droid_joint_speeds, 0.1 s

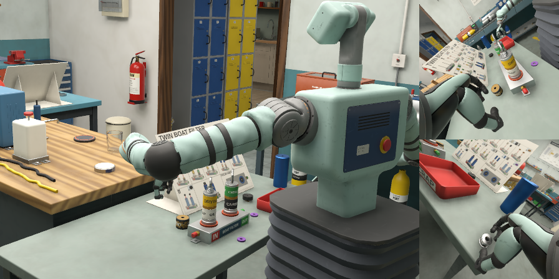R joints 1 52 -7 82 107 -65 -23, 383 -410 9, -12 23 -97, 88 48 0, 25, tips 13 14 90, 14 65 91, 5 37 62. L joints 15 77 -24 102 129 -70 -27, 378 338 148, -16 -10 -98, -50 87 -1, 21, tips 14 -16 90, 14 -63 92, 5 -36 62. Torso joints 324. Base. Camera -837 1137 722, 76 -60 -26, -61 -79 4

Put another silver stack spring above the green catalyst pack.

[0.02, -0.01, -0.01, -0.03, 0.00, 0.00, -0.02, 0.70, 0.000, 0.000, 0.000, 0.000, 0.000, 0.000, 0.000, 0.000, 0.000, 0.00, 0.00, 0.00, 0.00, 0.00, 0.00, 0.00, 0.74, 0.000, 0.000, 0.000, 0.000, 0.000, 0.000, 0.000, 0.000, 0.000, 0.000, 0.000, 0.000, 0.00]
